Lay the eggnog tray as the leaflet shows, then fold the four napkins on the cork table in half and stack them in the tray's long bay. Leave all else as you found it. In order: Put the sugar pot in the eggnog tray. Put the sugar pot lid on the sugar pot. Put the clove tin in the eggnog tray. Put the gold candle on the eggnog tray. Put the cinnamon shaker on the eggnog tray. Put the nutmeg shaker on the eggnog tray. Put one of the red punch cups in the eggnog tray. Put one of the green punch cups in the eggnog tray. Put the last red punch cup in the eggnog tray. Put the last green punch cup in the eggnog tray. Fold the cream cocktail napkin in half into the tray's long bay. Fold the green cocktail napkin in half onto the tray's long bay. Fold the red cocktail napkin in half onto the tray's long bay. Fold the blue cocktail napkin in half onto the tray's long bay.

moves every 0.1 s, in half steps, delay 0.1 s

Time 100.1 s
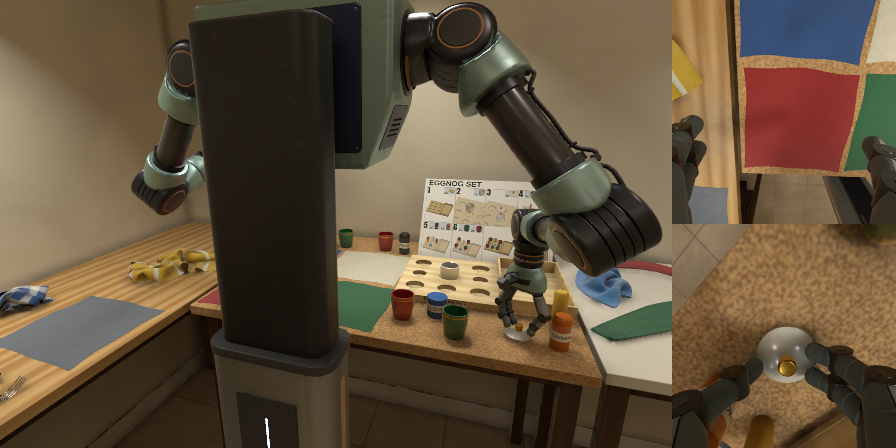C516 R603617451500600500449500586034t500474645i512525647m488525647e588537376 L438570542501600500594500466126t500575645i512426647m488426647e396540480

Rt500505500i500494500m500494500
Rt500505500i500494499m500494499
Rt500505500i500494499m500494499
Rt500505500i500494500m500494500
Rt500505500i500495500m500495500
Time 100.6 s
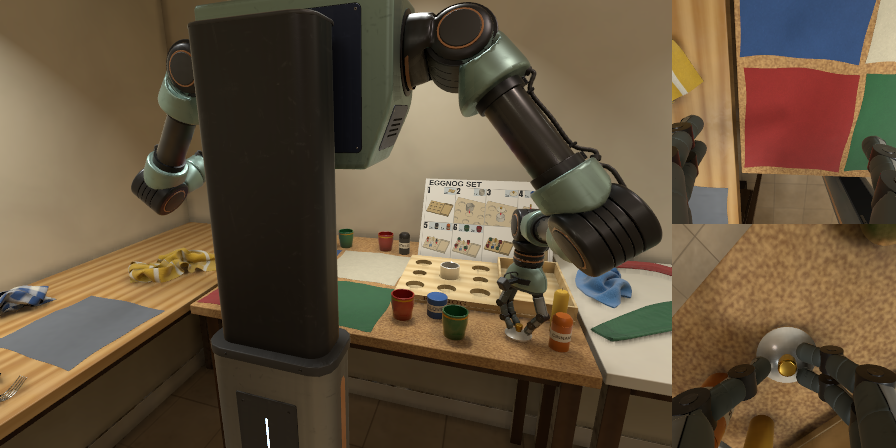C516 R603617451500600500449500586019t500481645i512517647m488517647e588537376 L438570542501600500594500466126t500575645i512426647m488426647e396540480

Rt500505500i500495500m500496500
Rt500505500i500495500m500495500
Rt500505500i500495500m500495500
Rt500499500i500499500m500498500
Rt500503498i500498498m500498498
Rt500506497i500496498m500496498
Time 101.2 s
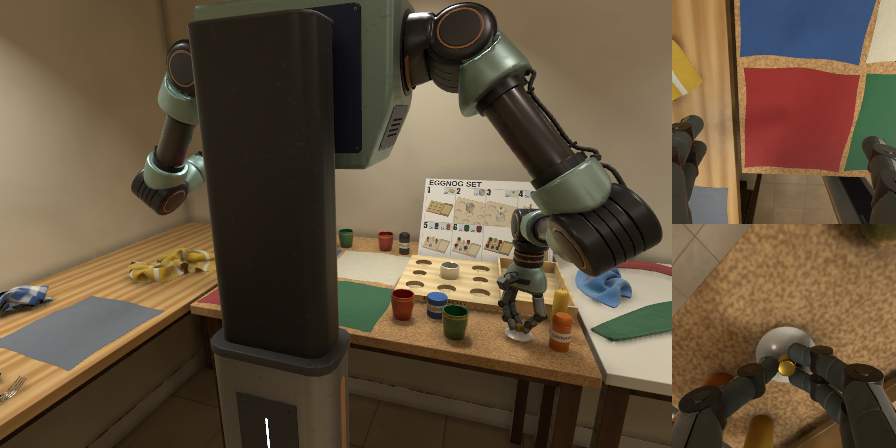C516 R603616451500600500449500586007t500487646i512511647m488511647e588537376 L438570542501600500594500466126t500575645i512426647m488426647e396540480

Rm500497498
hold
Rm500496499
hold
hold
